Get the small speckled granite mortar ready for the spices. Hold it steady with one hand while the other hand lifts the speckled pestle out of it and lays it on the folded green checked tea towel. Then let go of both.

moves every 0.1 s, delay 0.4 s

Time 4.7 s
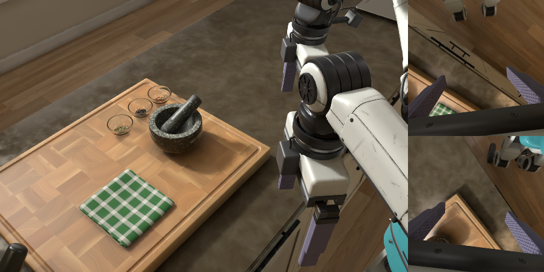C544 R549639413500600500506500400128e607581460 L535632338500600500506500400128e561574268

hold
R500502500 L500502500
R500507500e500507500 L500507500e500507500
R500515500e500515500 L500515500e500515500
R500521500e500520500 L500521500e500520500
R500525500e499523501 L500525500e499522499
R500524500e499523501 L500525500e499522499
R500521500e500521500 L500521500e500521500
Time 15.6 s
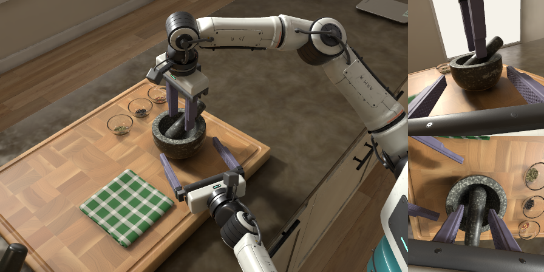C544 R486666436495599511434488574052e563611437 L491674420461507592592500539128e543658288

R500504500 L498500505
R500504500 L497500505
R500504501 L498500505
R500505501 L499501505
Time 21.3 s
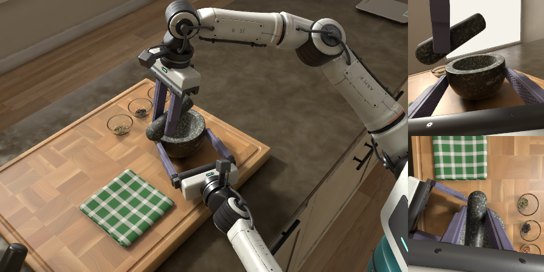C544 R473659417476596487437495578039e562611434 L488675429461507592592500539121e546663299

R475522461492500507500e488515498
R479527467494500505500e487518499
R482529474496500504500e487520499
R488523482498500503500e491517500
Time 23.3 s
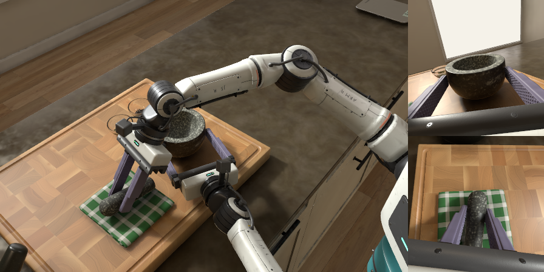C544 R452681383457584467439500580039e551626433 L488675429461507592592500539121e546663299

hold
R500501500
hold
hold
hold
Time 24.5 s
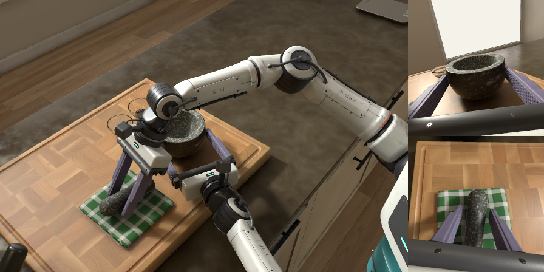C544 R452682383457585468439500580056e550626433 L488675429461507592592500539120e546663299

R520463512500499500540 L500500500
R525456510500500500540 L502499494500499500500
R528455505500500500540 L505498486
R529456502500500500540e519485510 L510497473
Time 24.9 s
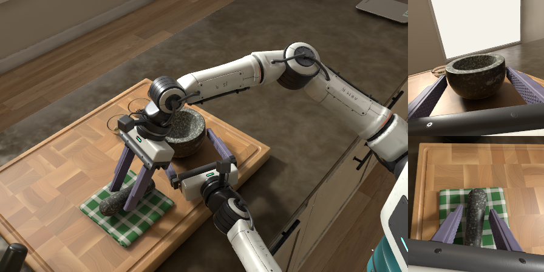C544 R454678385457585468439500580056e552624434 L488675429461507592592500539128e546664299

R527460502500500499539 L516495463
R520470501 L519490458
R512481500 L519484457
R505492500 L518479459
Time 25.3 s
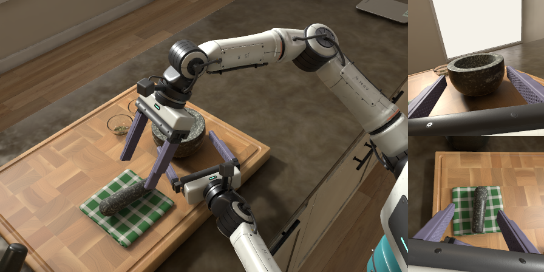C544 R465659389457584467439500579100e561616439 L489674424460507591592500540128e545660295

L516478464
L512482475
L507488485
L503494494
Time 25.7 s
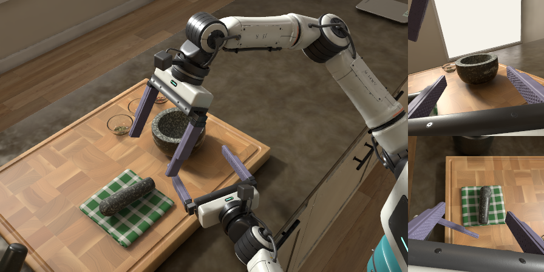C544 R473647389457584467439500580128e567612442 L498668404460507591592500540128e543645271

L501498498
hold
hold
hold
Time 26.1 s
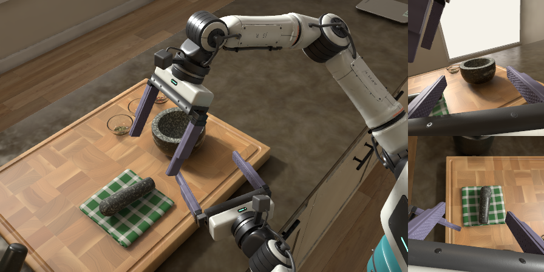C544 R473647389458585467439500580128e567612441 L502662396460507591592500540128e545638263

hold
hold
hold
hold
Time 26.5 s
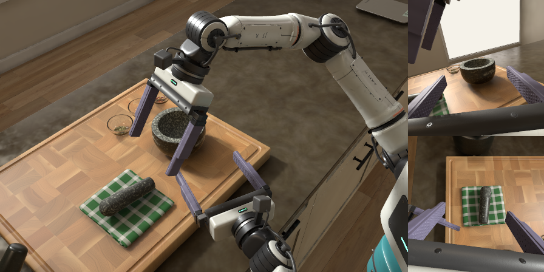C544 R473647389458585467439500580128e567612441 L502662396460507591592500540128e545639263

hold
hold
hold
hold
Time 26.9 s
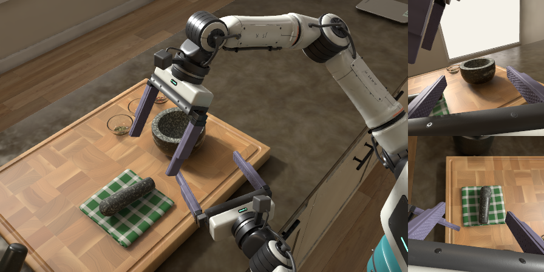C544 R473647389458585467439500580128e567612441 L502662396460507592592500540128e545639263

done
